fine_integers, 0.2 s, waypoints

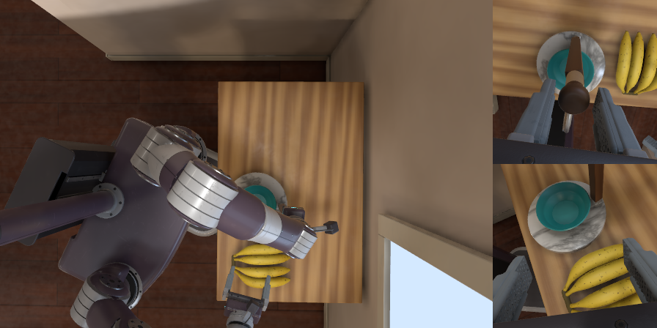R 366 -52 1032, -14 67 -73, 98 19 -1, 94. L 382 151 1141, -1 1 -100, 34 -94 -1, 40. Base. Camera 245 255 2172, -2 -2 -100, 90 43 -3
36645,-5211,103240,-15884,-19127,-6086,9400,38200,15054,114074,-30832,-5324,103,4012,0,0,0

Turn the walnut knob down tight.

36666,-5214,103229,-15890,-19134,-6075,9400,38269,15125,114000,-30540,-6797,127,4012,-19,-1,1
